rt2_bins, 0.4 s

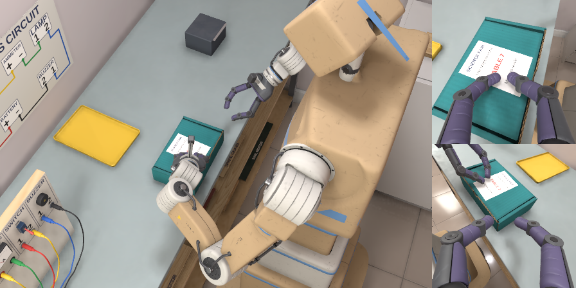R 334 -120 139, 52 62 -59, 80 -60 8, 30, tips 0 -24 146, 0 23 146. L 388 46 84, 31 -67 -67, -92 -39 -3, 9, tips 0 13 146, 0 -13 147. Base. Camera -65 800 1383, 25 -52 -82, -90 -44 0

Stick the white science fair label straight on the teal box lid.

0 127 121 130 138 137 126 193 128 128 128 128 128 128 128 129 123 128 128 128 236 128 128 128 128 128 128 128 128 128
